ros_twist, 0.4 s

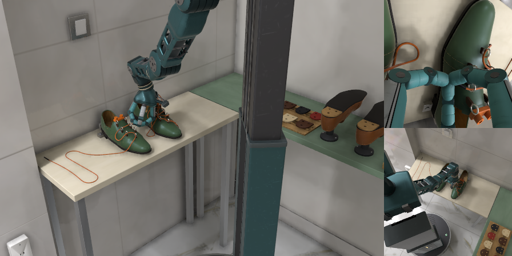R 294 -362 57, 29 33 -90, 81 42 41, 0, tips 0 -7 137, 8 4 138, -8 4 138. Base. Camera 148 1215 934, -4 -87 -49, -100 5 -1

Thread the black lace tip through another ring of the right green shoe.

twist: {linear: {x: -0.101, y: 0.045, z: 0.001}, angular: {x: -0.11, y: 0.27, z: -0.86}}
gripper: {position: 0.000}
thumb: {thumb_x: 0.000, thumb_y: 0.000, thumb_z: 0.000}
index: {index_x: 0.000, index_y: 0.000, index_z: 0.000}
middle: {middle_x: 0.000, middle_y: 0.000, middle_z: 0.000}
cmd_vel: {linear: {x: 0.000, y: 0.000}, angular: {z: 0.000}}
